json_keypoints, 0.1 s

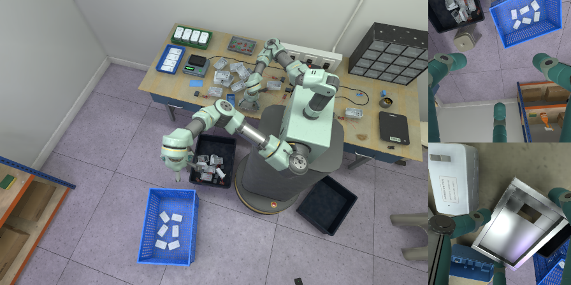R 303 -290 58, 0 -22 -98, -6 97 -22, 91, tips 0 -20 146, 61 35 147, -61 35 147. L 501 359 405, 14 0 -99, -39 92 -6, 88, tips 0 52 147, 45 -26 147, -45 -26 147. Base. Camera 250 583 1275, 14 -39 -91, -95 -30 -2
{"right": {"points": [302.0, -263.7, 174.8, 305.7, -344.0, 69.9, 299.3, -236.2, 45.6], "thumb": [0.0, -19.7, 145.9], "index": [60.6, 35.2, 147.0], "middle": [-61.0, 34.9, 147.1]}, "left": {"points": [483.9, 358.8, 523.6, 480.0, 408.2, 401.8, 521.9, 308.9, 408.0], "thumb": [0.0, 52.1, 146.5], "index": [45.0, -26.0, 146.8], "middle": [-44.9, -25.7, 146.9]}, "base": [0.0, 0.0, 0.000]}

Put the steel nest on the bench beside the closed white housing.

{"right": {"points": [299.0, -263.4, 161.6, 302.4, -335.4, 54.3, 296.8, -242.1, 34.2], "thumb": [0.0, 8.4, 129.9], "index": [2.8, 6.9, 136.0], "middle": [-4.1, 7.9, 136.1]}, "left": {"points": [483.6, 359.4, 523.5, 479.7, 409.1, 401.5, 521.9, 309.0, 407.9], "thumb": [0.0, 52.4, 147.0], "index": [45.3, -25.6, 146.9], "middle": [-45.2, -25.8, 146.9]}, "base": [-0.2, 0.1, 0.000]}
